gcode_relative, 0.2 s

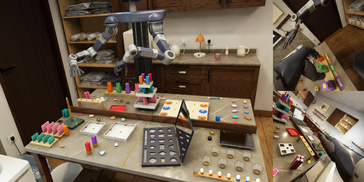R 579 -302 173, 36 30 -88, 68 56 47, 30, tips 56 103 74, 27 144 97, 4 153 102, -17 144 97, -40 123 85. L 408 -5 176, -2 -5 -100, 0 100 -5, 58, tips 15 -10 125, 24 -84 126, 6 -84 125, -10 -40 66, -21 -39 59. Base. Camera 1916 733 752, -85 -35 -40, -34 93 -9

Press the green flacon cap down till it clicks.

T1 G91 G1 X0.0 Y0.0 Z0.0 A0.0 B0.0 C0.0 S29.8
T2 G91 G1 X-9.8 Y6.4 Z10.3 A0.0 B0.0 C0.0 S65.6
T2 M100 (thumb) 0.0 3.1 0.0
T2 M100 (index) 0.0 -2.7 0.0
T2 M100 (middle) 0.0 -2.7 0.0
